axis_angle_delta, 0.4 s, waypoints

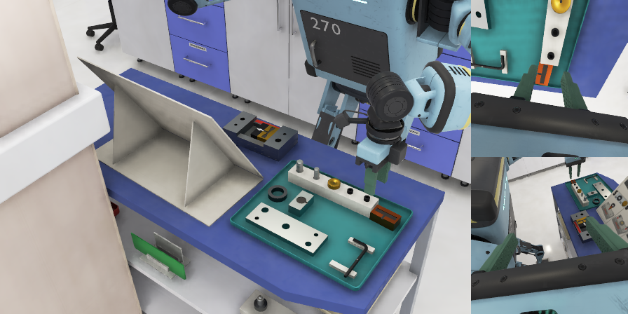R 261 -233 350, 8 88 -46, 100 -8 3, 110. L 490 324 91, 1 0 -100, -100 3 -1, 39. Base. Camera 1270 663 839, -57 -53 -63, -65 76 -6

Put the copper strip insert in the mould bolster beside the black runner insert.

right position: 0.0 0.0 0.0
left position: 0.6 3.5 -3.0; rotation: 0.87 -0.02 -0.50 0.2
base: 0.0 0.0 0.0
